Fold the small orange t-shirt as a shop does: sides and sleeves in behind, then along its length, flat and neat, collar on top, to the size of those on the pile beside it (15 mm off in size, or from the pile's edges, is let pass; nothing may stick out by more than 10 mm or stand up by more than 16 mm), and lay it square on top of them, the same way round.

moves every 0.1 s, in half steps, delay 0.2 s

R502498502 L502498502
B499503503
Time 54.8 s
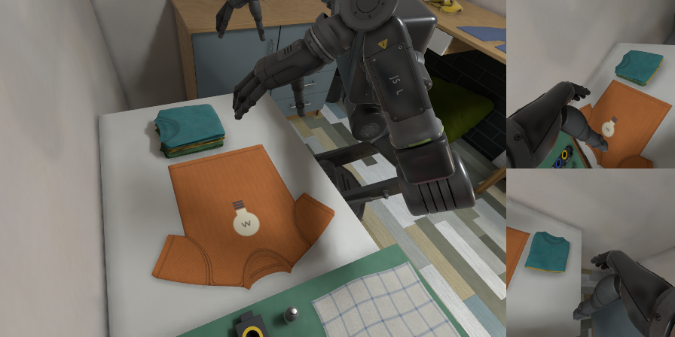C550 R497582438500600500400500504096t515488623i521606624m504606625r487607622l472604602e516551515 L513577351500600500600500496096t515512623i521394624m504394625r487393622l472396602e581583315

B497511512
B494522524
B490533537
B487543547
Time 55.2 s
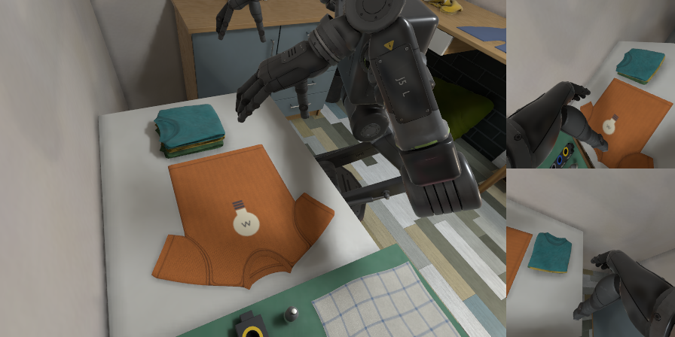C550 R497582434501600500400501502096t515488623i521606624m504606625r487607622l472604602e516551512 L515577347500600500600500498096t515512623i521394624m504394625r487393622l472396602e583583313

B484551555
B482555560
B481556562
B481556563
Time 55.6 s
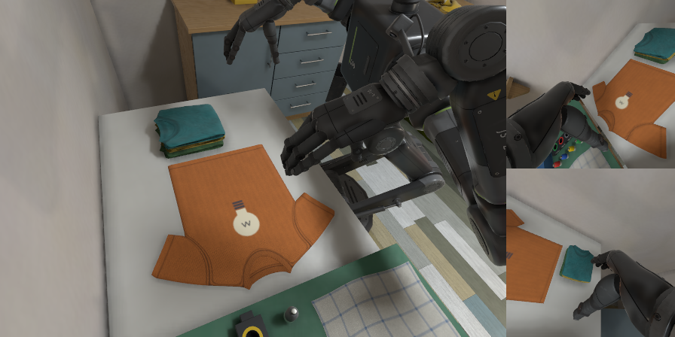C550 R507582400500600500401500488096t515488623i521606624m504606625r487607622l472604602e513551483 L536577316500600500599500512096t515512623i521394624m504394625r487393622l472396602e605583295

L500494508 B482554560
B484550555
B487543548
B490534538
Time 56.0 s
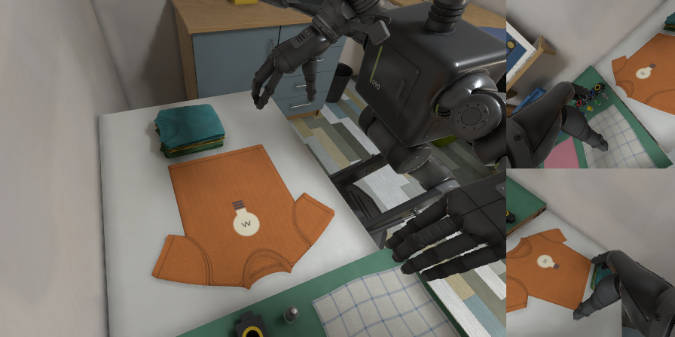C550 R525582361500600501404500471096t515488623i521606624m504606625r487607622l472604602e517551444 L568577284500600500596500529096t515512623i521394624m504394625r487393622l472396602e640583274

B493524526
B496512512
hold
hold
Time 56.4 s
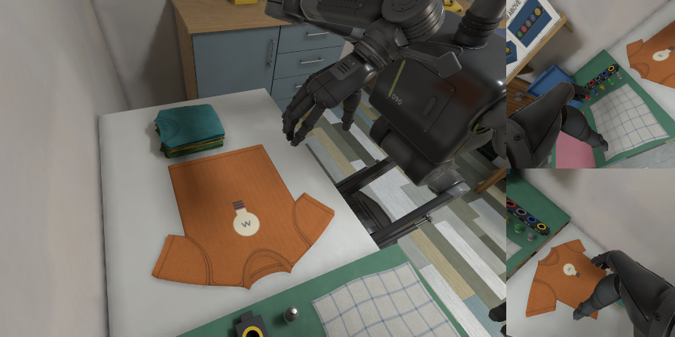C550 R538582341500600501408500462096t515488623i521606624m504606625r487607622l472604602e522551420 L589577268500600501592500538096t515512623i521394624m504394625r487393622l472396602e664582264

hold
hold
hold
hold
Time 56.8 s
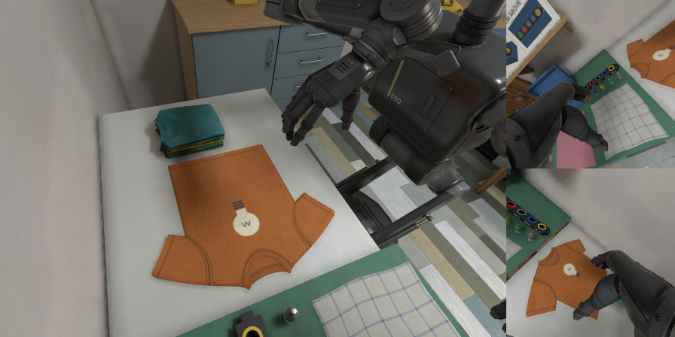C550 R537582342500600500408500462096t515488623i521606624m504606625r487607622l472604602e522551419 L588577269500600500592500538096t515512623i521394624m504394625r487393622l472396602e665582264

hold
hold
hold
hold
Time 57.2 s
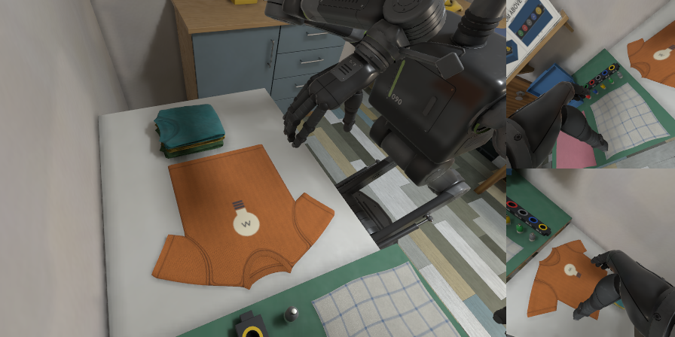C550 R537582341500600501408500462096t515488623i521606624m504606625r487607622l472604602e523551418 L588577268500600500592500538096t515512623i521394624m504394625r487393622l472396602e665583264

hold
hold
R504500501497500496500
R509504496494500491500e500500500
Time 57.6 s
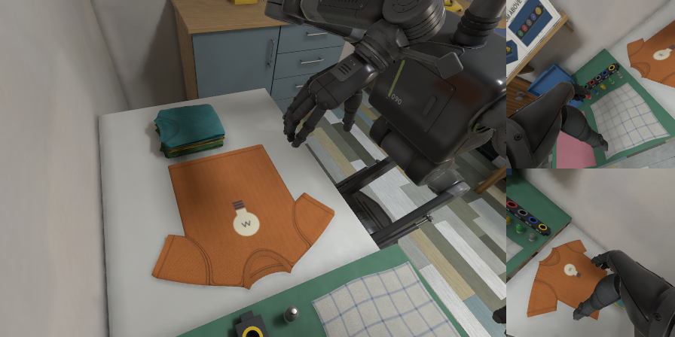C550 R537582341500600501408500462096t515488623i521606624m504606625r487607622l472604602e523551418 L588577268500600500592500538096t515512623i521394624m504394625r487393622l472396602e665583264

R517510492493500485500e498502502
R522514489489500478500e496508503
R530514486486502470500e495510505
R537516482482504463500e493512507
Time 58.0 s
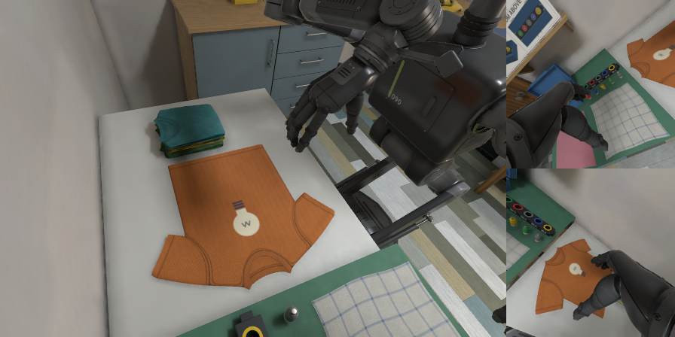C550 R540583339507600497408505462096t515488623i521606624m504606625r487607622l472604602e522551419 L588577268500600500592500538096t515512623i521394624m504394625r487393622l472396602e665583264

R547514478481506457500e495508507
R552512477480508451500e492516510
R558504476478510443500e491518514
R562496475476514433500e489522517
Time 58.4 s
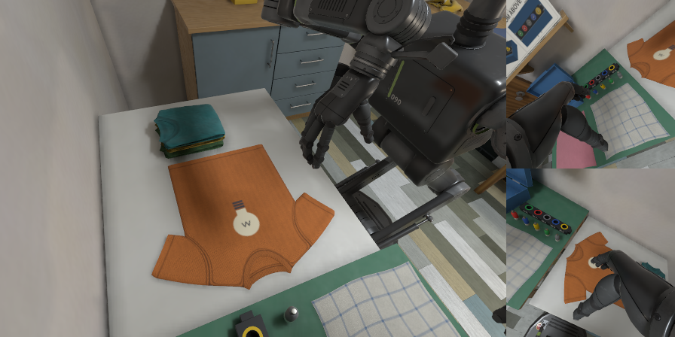C550 R548587334532593485411525463096t515488623i521606624m504606625r487607622l472604602e521554420 L588577268500600500592500538096t515512623i521394624m504394625r487393622l472396602e665583264

R564482473477520427500e490520519
R562472473478524421500e489524517
R557458470480528412500e490524519
R547444470482532404500e490524520
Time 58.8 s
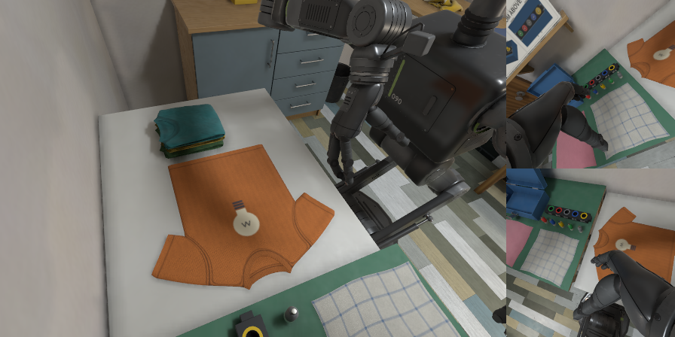C550 R562584328566567466425557466096t515488623i521606624m504606625r487607622l472604602e519557424 L588577268500600500592500538096t515512623i521394624m504394625r487393622l472396602e665583264

R533428471485536397500e490530520
R513418473488540392500e489532525
R488410472491542386500e489532527
R460408474494544381500e491530526
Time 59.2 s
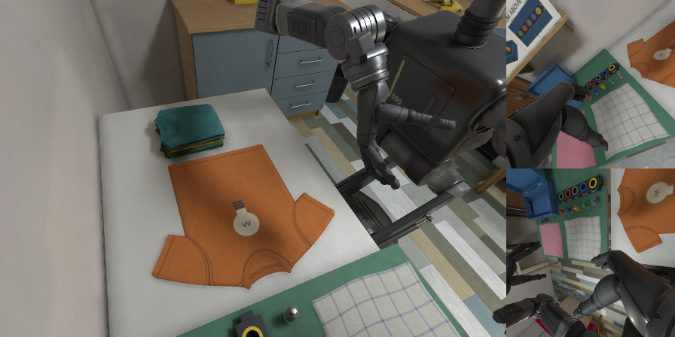C550 R571571320582510443467589469096t515488623i521606624m504606625r487607622l472604602e517562428 L588577268500600500592500538096t515512623i521394624m504394625r487393622l472396602e665583264

R430414476497546378500e492532528
R402422481498546374500e494532528
R377440487500546371500
R358462495500546371500
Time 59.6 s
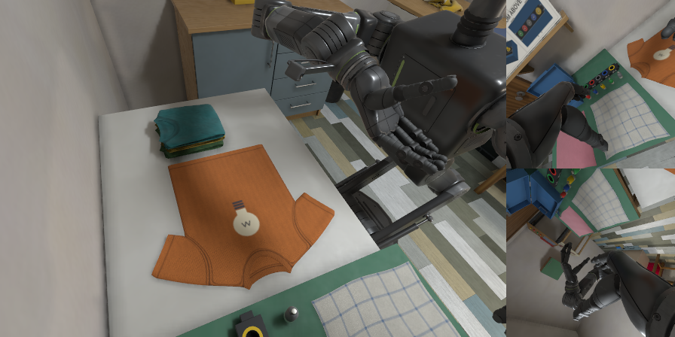C550 R560551314543453423534588466096t515488623i521606624m504606625r487607622l472604602e515568433 L588577268500600500592500538096t515512623i521394624m504394625r487393622l472396602e665583264

R342488504500548369500
R332516516500550371500
R328542529498550374500
R327562544495552376500
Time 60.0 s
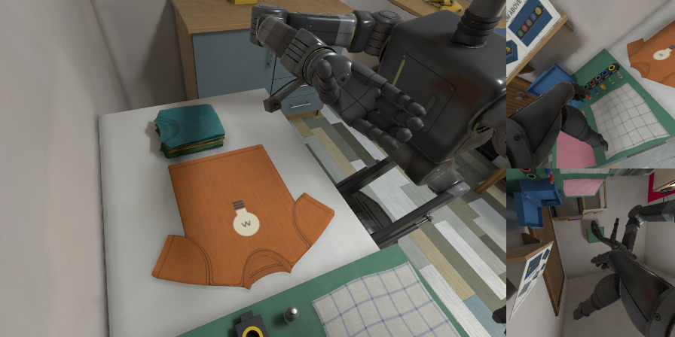C550 R528545312468447421577534446096t515488623i521606624m504606625r487607622l472604602e514574439 L588577268500600500592500538096t515512623i521394624m504394625r487393622l472396602e665583264

R326572556491556377500
R327578571487560378500
R333586583484564381500e501520516
R360594592483564389500e501516514
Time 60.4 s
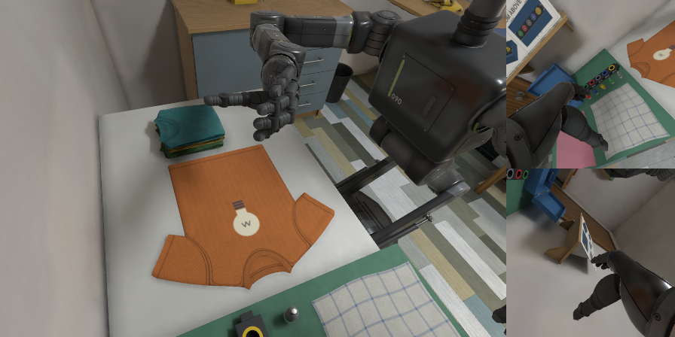C550 R492560322417497444554471421096t515488623i521606624m504606625r487607622l472604602e514580445 L588577268500600500592500538096t515512623i521394624m504394625r487393622l472396602e665583264

R389600594482562395500e501516514
R418604597484560403500e502516512
R442602594488558411500e502514510
R467596588491554418500e502512510
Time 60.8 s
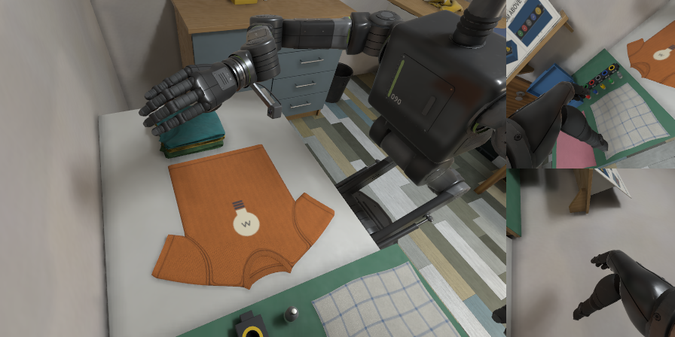C550 R466581341421557477484445418096t515488623i521606624m504606625r487607622l472604602e514584448 L588577268500600500592500538096t515512623i521394624m504394625r487393622l472396602e665583264

R486588581493550426500e502512508
R499576572494544434500e502510508
R507562562496538444500
R513554554498534451500
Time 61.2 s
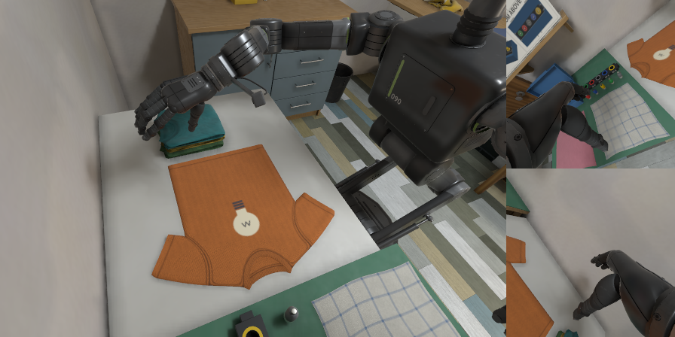C550 R461602358458591495430465438096t515488623i521606624m504606625r487607622l472604602e515587451 L588577268500600500592500538096t515512623i521394624m504394625r487393622l472396602e665583264

R518542545500528459500
R518532537501522467500
R514520528501518475500
R510514520500512482500
